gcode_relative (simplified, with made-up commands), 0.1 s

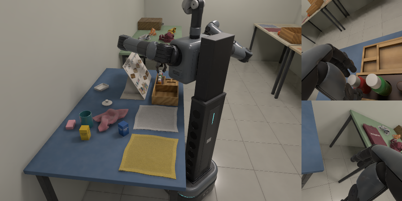R 372 -479 265, 0 0 -100, 100 0 0, 96, tips 17 -13 122, 29 106 123, 6 107 125, -18 107 121. L 466 -114 102, 2 -2 -100, 24 97 -2, 36, tips 17 -20 124, 26 -73 124, 6 -73 125, -13 -40 66. Base. Camera -729 968 789, 66 -54 -52, -63 -78 -1

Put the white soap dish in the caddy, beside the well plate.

T2 G91 G1 X0.3 Y-0.2 Z7.7 A0.0 B0.0 C0.0 S34.9
T2 M100 (thumb) -0.1 -1.2 0.0
T2 M100 (middle) 0.0 1.7 0.0
